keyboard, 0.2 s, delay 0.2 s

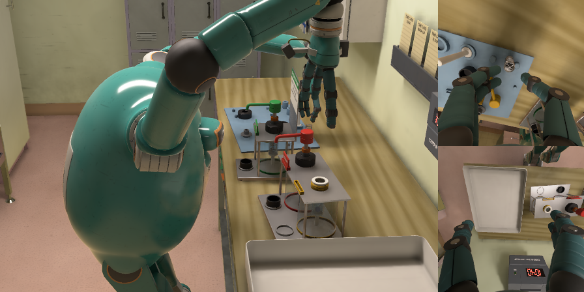R 201 419 1059, 0 100 0, -13 0 99, 126, tips 0 -75 146, 12 74 147, -12 74 147. L 316 765 1848, 0 100 -1, 36 -1 -93, 33, tips 0 25 146, 12 -25 147, -12 -24 147. Base. Camera 868, 0 43 90, 100 0 0

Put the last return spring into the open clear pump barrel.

-
